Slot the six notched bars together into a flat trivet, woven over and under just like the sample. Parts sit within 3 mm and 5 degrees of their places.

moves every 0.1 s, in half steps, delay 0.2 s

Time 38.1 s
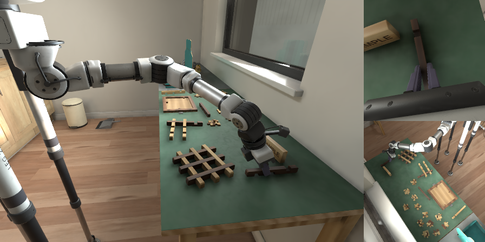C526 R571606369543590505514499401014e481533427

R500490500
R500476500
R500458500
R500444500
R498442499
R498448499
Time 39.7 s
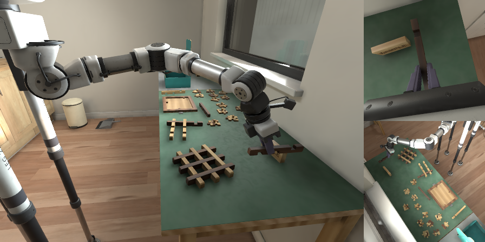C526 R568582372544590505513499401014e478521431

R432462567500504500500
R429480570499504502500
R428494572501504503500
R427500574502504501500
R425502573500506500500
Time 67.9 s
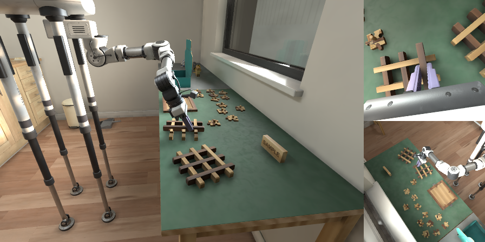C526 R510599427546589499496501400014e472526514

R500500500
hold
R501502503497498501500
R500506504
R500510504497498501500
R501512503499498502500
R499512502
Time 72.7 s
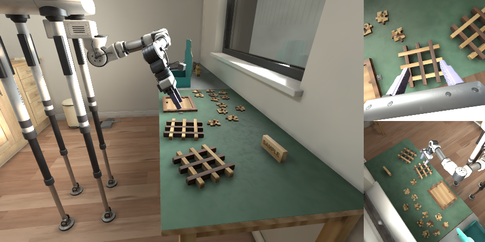C526 R498574436545589498498499400070e470511527

hold
hold
hold
hold
hold
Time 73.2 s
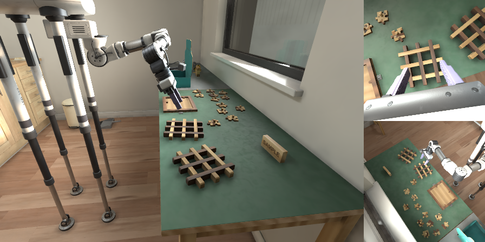C526 R498574436545589499498499400070e470511526

hold
hold
hold
hold
hold
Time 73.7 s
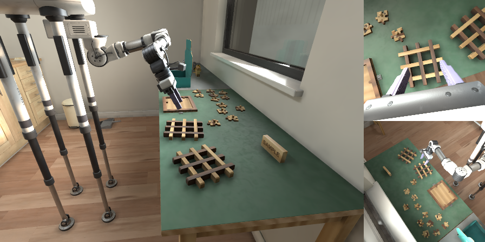C526 R498574436545589499498499400070e470511526

done
